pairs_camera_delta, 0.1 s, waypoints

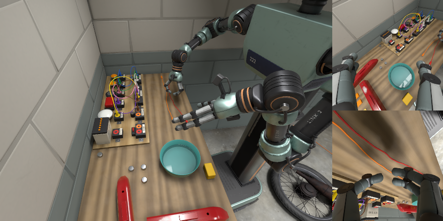R 40 -103 1063, -16 91 38, 85 32 -41, 16, tips 0 -17 130, 12 16 130, -12 16 131. L 76 9 508, -73 21 66, 57 -36 74, 126, tips 0 75 145, 12 -74 147, -12 -74 147. Base. Camera 710, 2 -74 -67

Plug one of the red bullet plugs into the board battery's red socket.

R: position x=+9 y=+2 z=+1 rotation rx=+7.3 ry=-11.5 rz=-11.2 grip=-1 thumb thumb_x=+0 thumb_y=+0 thumb_z=+1 index index_x=+0 index_y=+0 index_z=+0 middle middle_x=+0 middle_y=+0 middle_z=+0 | L: position x=+0 y=+1 z=+0 | base forward=+0 left=+0 turn_left=+0.0
